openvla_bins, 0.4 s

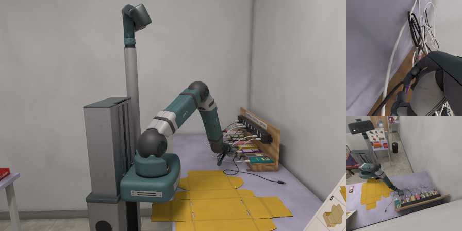R 398 248 1428, 87 44 20, -12 -20 97, 7, tips 18 31 106, 18 63 108, 6 44 74. Base. Camera 580, -3 -98 -20

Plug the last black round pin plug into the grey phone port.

128 128 128 128 128 128 0 128 128 128 128 124 128 128 128 128 128 128 128
